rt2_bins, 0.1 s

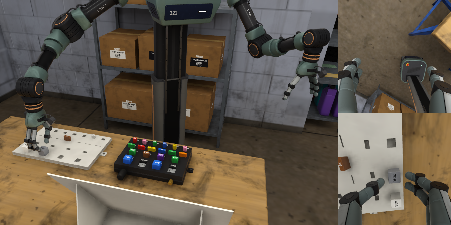R 303 -684 49, 5 -4 -100, 81 -58 6, 41, tips 0 -29 145, 12 29 146, -12 28 147. L 512 351 204, 0 0 -100, 0 -100 0, 126, tips 0 75 145, 12 -74 147, -12 -74 147. Base. Camera 1287 -516 678, -82 30 -48, 34 94 1

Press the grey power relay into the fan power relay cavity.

0 128 128 128 128 128 128 173 128 128 128 128 128 128 128 128 128 128 128 128 128 128 128 0 128 128 128 128 128 128 128 128 128 128 128 128
